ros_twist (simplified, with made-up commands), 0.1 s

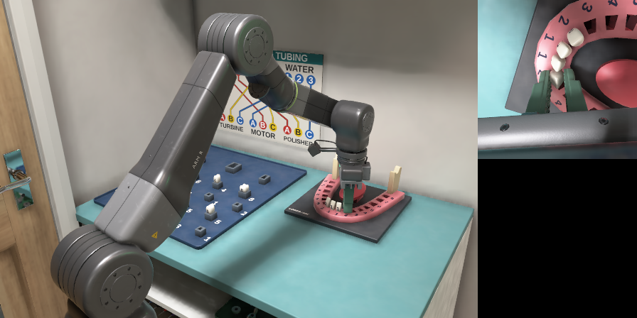R 659 -150 50, 0 0 -100, 89 46 0, 15. Base. Camera -256 -512 595, 73 55 -40, 59 -81 -4

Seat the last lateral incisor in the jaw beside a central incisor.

twist: {linear: {x: 0.001, y: 0.001, z: -0.005}, angular: {x: 0.00, y: 0.00, z: 0.00}}
gripper: {position: 0.000}
cmd_vel: {linear: {x: 0.000, y: 0.000}, angular: {z: 0.00}}
